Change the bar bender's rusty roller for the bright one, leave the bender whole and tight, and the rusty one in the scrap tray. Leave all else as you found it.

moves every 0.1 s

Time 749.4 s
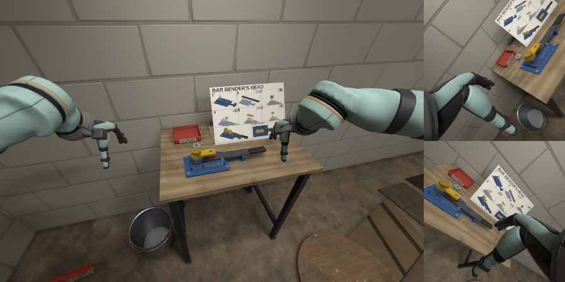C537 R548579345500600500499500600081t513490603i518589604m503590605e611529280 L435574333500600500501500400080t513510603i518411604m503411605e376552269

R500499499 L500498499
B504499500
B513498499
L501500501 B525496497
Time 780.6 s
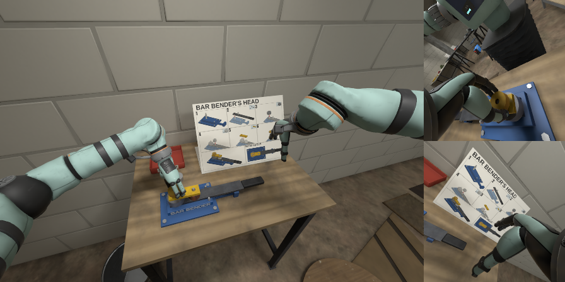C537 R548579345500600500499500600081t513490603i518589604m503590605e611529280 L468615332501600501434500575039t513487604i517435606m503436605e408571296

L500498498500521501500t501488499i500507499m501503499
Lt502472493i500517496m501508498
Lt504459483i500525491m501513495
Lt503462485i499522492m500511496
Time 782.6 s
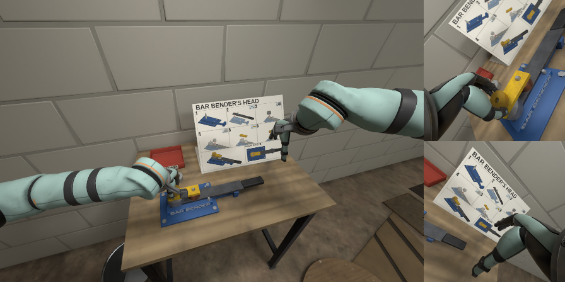C537 R548579344500600500499500600081t513490603i518589604m503590605e611529279 L468615332501600500508500400034t514483604i518436605m504436605e396570289

L499498498501467501500t499501500i499500500m500499500
L499498498500494501500t499501500i500499500m500499500
L498498498500521501500t499502500i500499500m500499500
L498499498500540501500t500502500i500499500m500498500
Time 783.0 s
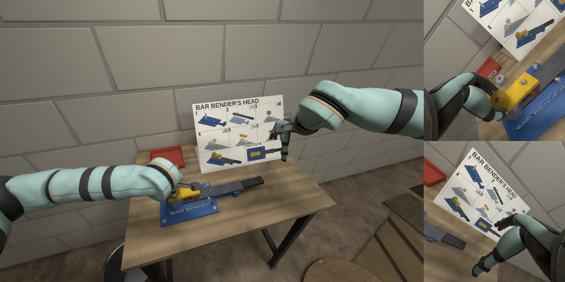C537 R548579344500600500499500600081t513490603i518589604m503590605e611529279 L468615332501600500520500402038t514485604i518434605m504434605e399570291

L498499499500551501500t500506500i500496500m500495500
L499499499500554501500t500505500
L499499499500555500500t499504500
L499499500500555499500i499500500m500501500
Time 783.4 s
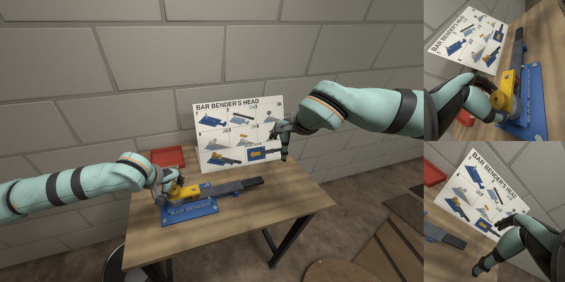C537 R548579345500600500499500600081t513490603i518589604m503590605e611529280 L468615331499600499443499418048t513490604i518430605m504429605e388570282

L499498501500555499500
L499498501500554500500i500501500
L500498500500554500500
L500498499499555499500
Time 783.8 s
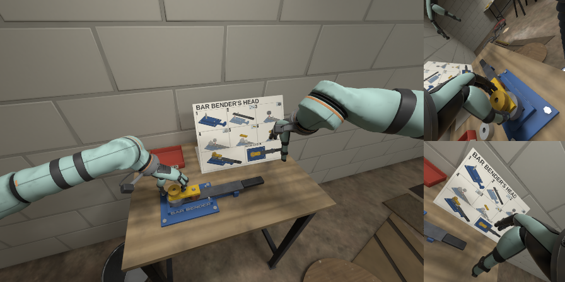C537 R548579345500600500499500600081t513490603i518589604m503590605e611529280 L468615332499600501401499486047t513491604i518431605m504431606e390571283

L501498499499555499500t500497500i500503500m500503500
L501498499499556500500t500495500i500505500m500505500
L501498499499554501500t500495500i500505500m500505500
L501498499500546501500t500495500i500505500m500506500
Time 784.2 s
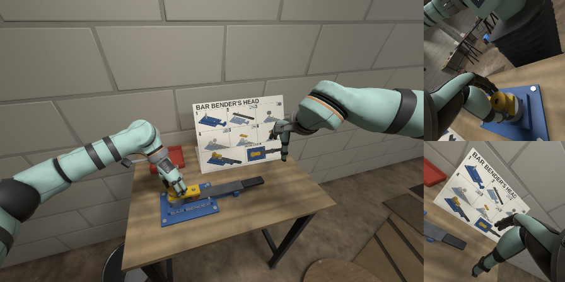C537 R548579345500600500499500600081t513490603i518589604m503590605e611529280 L468615332500600500423500563039t513487604i518435606m504435606e404571294

L500498499500534501500t500501500i500501500m500501500
L500498498500507501500t500490499i500506499m500503499
L500498498500479501500t502474493i499516496m500507497
L499499498500460500500t503463487i499522493m500511496
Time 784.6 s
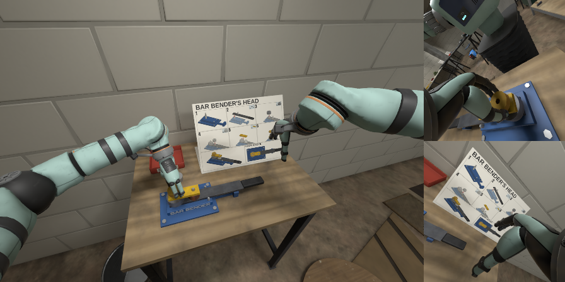C537 R548579344500600500499500600081t513490603i518589604m503590605e611529279 L468615332499600500431499572035t512486604i518438605m504438605e406571295

L499499498500450500500t505463487i499522493
L499498498500446500500i499523493m500512497
L500498498501445499500t506469490i499520494m501511497
L499499498501445499500t506475493i499516496m501508498
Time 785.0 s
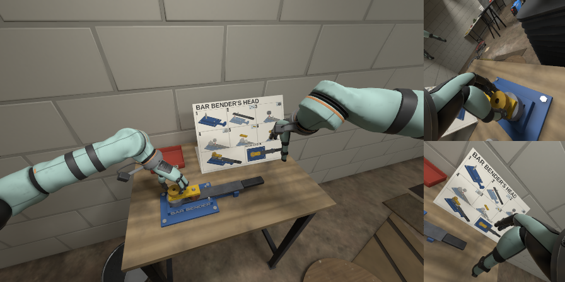C537 R548579344500600500499500600081t513490603i518589604m503590605e611529280 L468615332499600500400499501033t511485604i518438605m503439605e392571285

L499499498500446499500t505482496i499512498m501506499
L499499498500446499500t505487497i499509498m500504499e490493491
L499499497500446500500t504491499i499507499
L500499497500445500500t503494499i499506499m500503499
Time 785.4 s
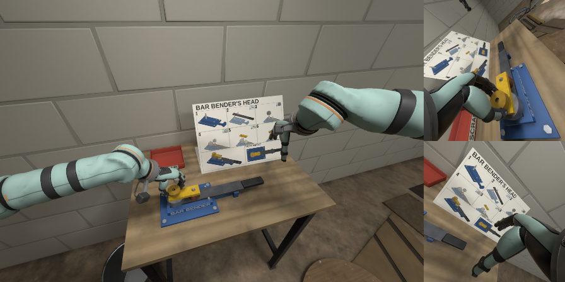C537 R548579345500600500499500600081t513490603i518589604m503590605e611529280 L468615332499600499432499427035t512484604i518436605m503437605e386568281

L500499498501445500500t503493499i500509498m500505499
L500499498501445500500t503487498i500513498m500507499
L500499498501446500500t502488498i500512498
L500498498501454501500t500496500i499504500m500502500
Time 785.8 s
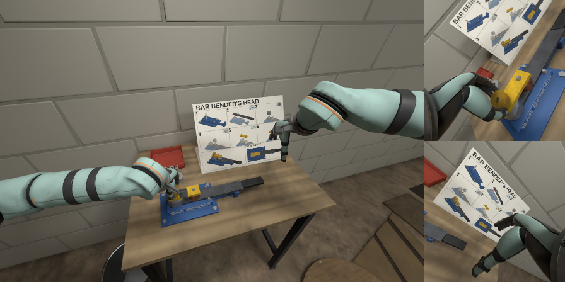C537 R548579345500600500499500600081t513490603i518589604m503590605e611529280 L468615332501600500508500400034t514484604i518436605m503437605e396569290

L500498498500467502500t499501500i499499500m500499500
L500498498500494501500t498502500i499498500m500497500
L500499498500522501500t499502500i500498500m500497500
L499499498500540501500t499503500i500498500m500497500
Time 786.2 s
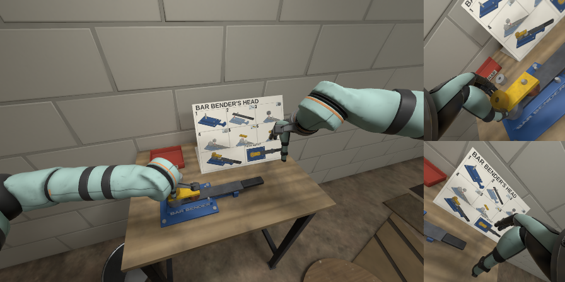C537 R548579345500600500499500600081t513490603i518589604m503590605e611529280 L468615332500600500519500402039t513486604i517433606m503434606e399569291

L498499499500550500500t500504500i500496500m500496500
L499499500500554500500
L499499500500555500500t500503500m500499500
L499499499500555499500i500501500m501500500
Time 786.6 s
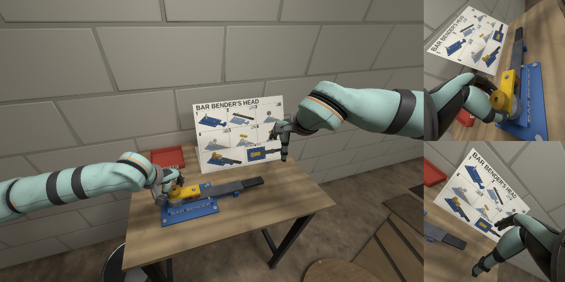C537 R548579345500600500499500600081t513490603i518589604m503590605e611529280 L468615332499600499443499418047t513489604i517429606m503431606e388569282

L500498500500554499500
L500498501500554499500
L500498501500555499500
L500497500499555499500
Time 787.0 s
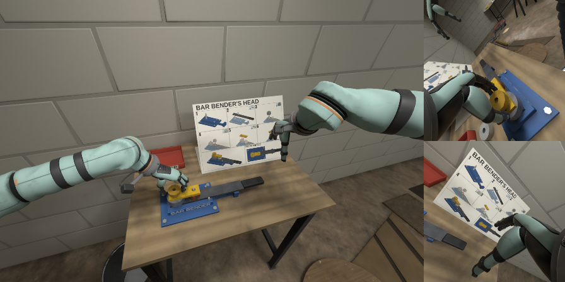C537 R548579345500600500499500600081t513490603i518589604m503590605e611529280 L468615332499600501401499486047t513491605i517431606m504431606e389570284

L501498499499555500500t500497500i500502500m500503500
L501498498499555500500t500495500i500508500m500505500
L501498498499554500500t500495500i500510500m500505500
L501498499500546501500t500495500i500505500m500506500
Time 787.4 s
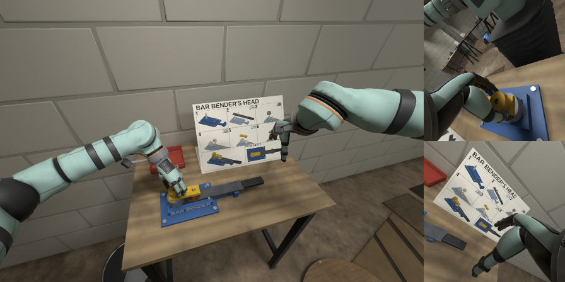C537 R548579345500600500499500600081t513490603i518589604m503590605e611529280 L468615332501600500423500564039t513487605i517437606m504435606e404571294

L500498499500536501500t500501500m500506500
L500497499500521501500t501485497i500511497m500505498
Lt502469491i500521494m500508497
Lt503463487i499524492m500510496
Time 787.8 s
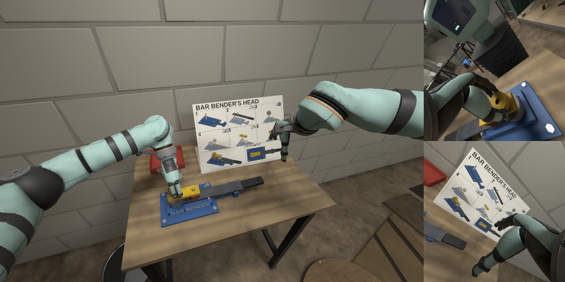C537 R548579345500600500499500600081t513490603i518589604m503590605e611529280 L468615332500600500448500586035t513486604i518439605m503439605e411569298

hold
L500498499500499500500t504464487i499526491m501512496
L500498498500490500500t504465488i500525492
L500498498500479500500t503469490i499523493m501510497
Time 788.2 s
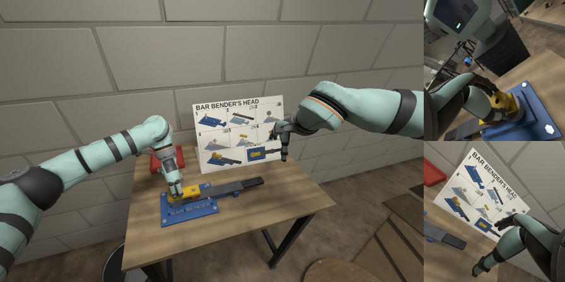C537 R548579345500600500499500600081t513490603i518589604m503590605e611529280 L468615332500600500443500582033t512485604i520439605m504439605e410569298

L500497498500465500500t503473492i497519494m500508497
L499497498500452500500t503475493i498518495m500507498
L499497499501447499500t503477494i499516496m500506498
L499497499501446499500t503479495i499515496
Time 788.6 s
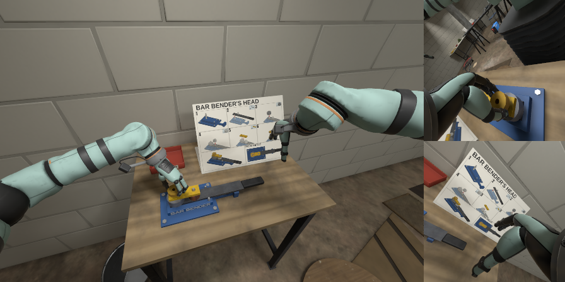C537 R548579345500600500499500600081t513490603i518589604m503590605e611529280 L468615332499600500405499530034t512486604i518439606m504439605e397571289

L499497499500445499500t503481496i499514497m500506499
L499497499500445499500
L499497498501446499500t502479495i499516496m500507498
L499498497501446500500t502478495i499518495m500508498
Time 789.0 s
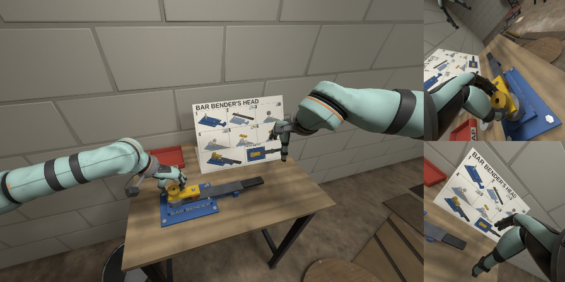C537 R548579345500600500499500600081t513490603i518589604m503590605e611529280 L468614332499600500414499449034t513485604i518438606m503438606e386566281

L499497498500446500500t502476494i499520494m500509497
L499496499501448500500t503474493i499522494m500510497
L499496498502458500500
L499496498502471500500
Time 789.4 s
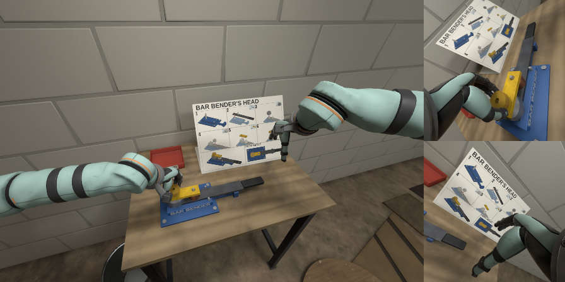C537 R548579345500600500499500600081t513490603i518589604m503590605e611529279 L468614332500600500471500404034t512484604i519438606m503438605e390566285

L499497498501485500500m501510497
Lt503476493i498521494
Lt503477494i498520494m501509497
Lt503478494
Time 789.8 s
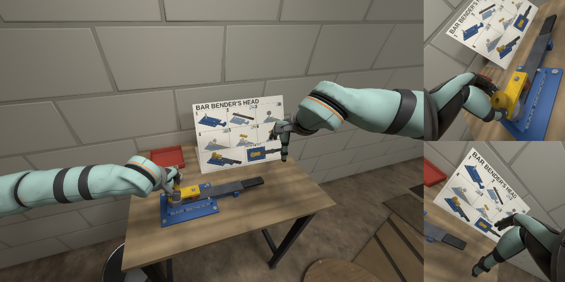C537 R548579345500600500499500600081t513490603i518589604m503590605e611529279 L468614332501600501484501401034t513484604i519438606m504438605e392566286

Rt500502501i500498501m500497500 L500497498
Rt500508501i500492501m500492500 L500491498499500501500
R498499498t500511501i500489501m500488500 L499485497
R489501497500499500500t500512500i500488500m500488500 L497484496500501501500t502476494
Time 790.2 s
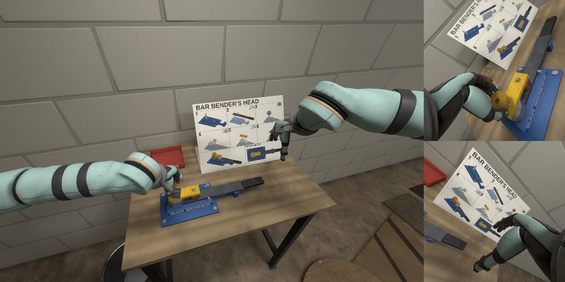C537 R548579344500600500499500600072t513497605i518581606m503582605e611529280 L468611332500600500484500401034t513485604i518438606m504439605e392564287

R478505495500498500500t500511500i500489500m500488500 L495485494500503501500t503474493i499520494
R465510494500496500500t500504500i500498500m500498500 L490491490500508500500t503472492i499521494
R454513493500495500500t501519499i500488499m500493499 L484498485500514500500
R449514492501495500500t500504500i500496500m500496500 L480502481500516500500t502473492i498520494
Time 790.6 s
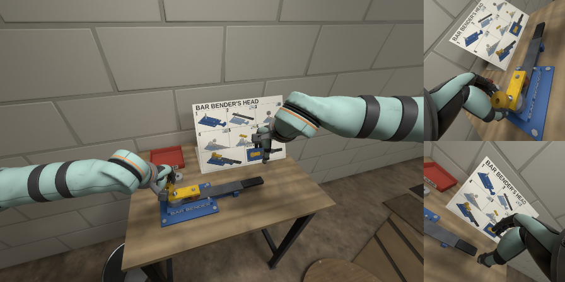C537 R533584343500600499493501600051t513508605i518571606m503573605e603530288 L464608328500600500472500404034t514485604i519439606m504439605e386561282

R448514491501495500500t500502500i500499500m500498500 L478502478500517500500m500508498
R449514491500495500500i500502500m500499500 L478502477500518500500
R450514492500495501500m500499500 L479503477499519500500
R450514492501494501500 L481505479499519500500
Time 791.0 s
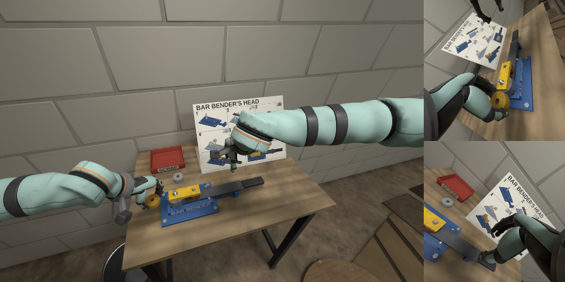C537 R511591339501600500486501599046t513511605i518569605m503569605e586533299 L455610318500600501447501415034t513485604i517438605m503439605e375558267

R451515492501494501500 L482508482500517500500
R451515491500495501500 L484516484500514500500t502474493i500519495m501507498
R451515492500495501500 L488525486499510500500
R453517493501494500500 L493533492t501475493
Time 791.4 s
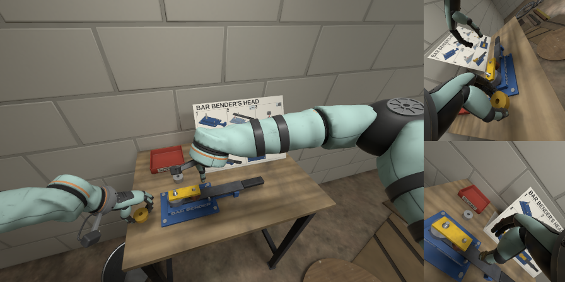C537 R488598336500600499478501598046t513510605i518569605m504569605e567537306 L448617311500600500430501429034t513485604i517438606m503439605e370556257

R459520493501495500500 L498537496t501476494
R476521495 L500531498500500501500i499518495
R492520498e492521503 L501522498t502477494m501506498
R500512499e499515502 L502514498
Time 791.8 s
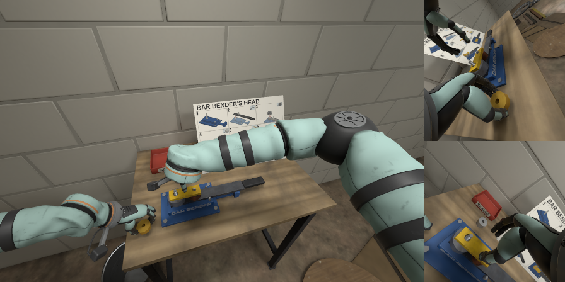C537 R476608334501600500474500596046t513510605i518569605m504569605e556544307 L447632310500600500429500429034t513485604i517439606m503439605e371565257

R501503499e500504500 L502509499t501483497i500513497m500505499
L501504499t500494499i500505499m500502499
R500499498 L501501499t500501500i500499500m500499500
Lt500501500
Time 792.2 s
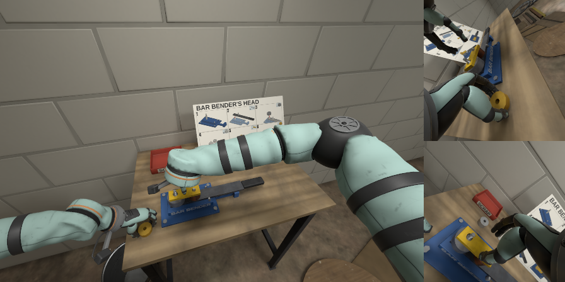C537 R476609334501600500474500596046t513510605i518569605m504569605e555546307 L447635311500600500429500429036t513487605i518438606m503438605e371568258

Lt500501500i500498500m500498500
Lt500502500i500498500m500497500
Lt500504500i500494500m500494500
Lt500507500i500492500m500492500
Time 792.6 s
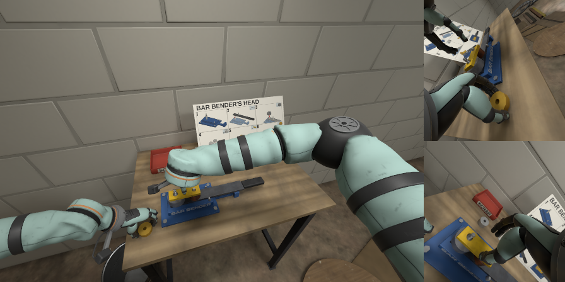C537 R476609334501600500474500596046t513510605i518569605m504569605e555546307 L447635311500600500429500429043t513490605i518435606m503434605e371568258

Lt500505500
R502498499 Lt500502500
R502497498 L502498499
Lt500499500
